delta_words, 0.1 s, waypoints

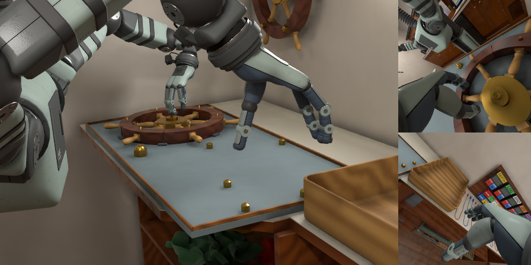R 84 197 660, 0 100 1, 98 0 20, 81, tips 13 -10 103, 18 89 104, 3 90 105, -11 90 102. L -82 354 1523, 3 100 -3, 46 1 89, 43, tips 13 -12 105, 20 -67 105, 6 -68 106, -9 -35 51. Base. Camera 438, -2 27 96, 100 7 0

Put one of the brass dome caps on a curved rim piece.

R right 0 tipaway 0 L right 20 down 3 near 31 tipaway 0 open 1t500500500i500500500m500500500r501500503 B500500500
